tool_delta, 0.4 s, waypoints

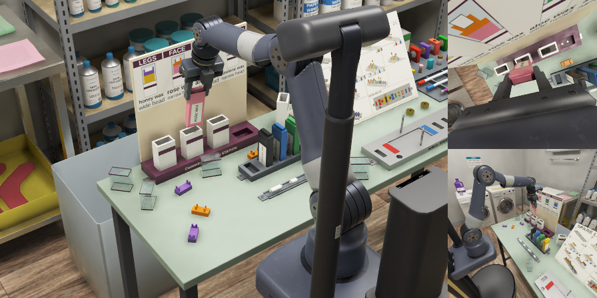R -94 990 1627, -20 96 22, 88 7 47, 47. Base. Camera 1245, -1 59 81, 100 2 0

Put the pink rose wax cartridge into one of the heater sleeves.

R509497513504500488490 B500500500
